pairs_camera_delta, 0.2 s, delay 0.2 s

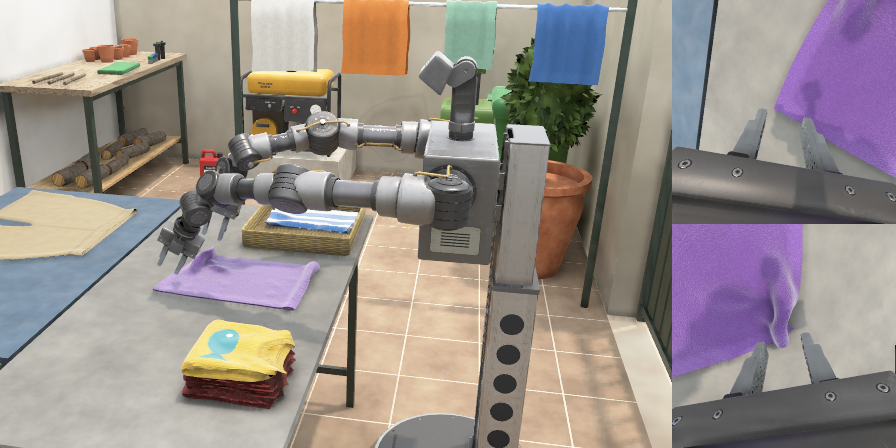R -372 28 2170, -32 90 30, -93 -35 7, 40. L -459 113 1981, -44 74 50, 88 46 9, 40. Base. Camera 923, 1 -93 -37

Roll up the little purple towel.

R: position x=+50 y=-8 z=-21 rotation rx=-0.5 ry=+1.1 rz=-2.8 | L: position x=+64 y=-12 z=-22 rotation rx=-1.1 ry=+3.5 rz=-5.1 | base forward=+0 left=+0 turn_left=+0.0
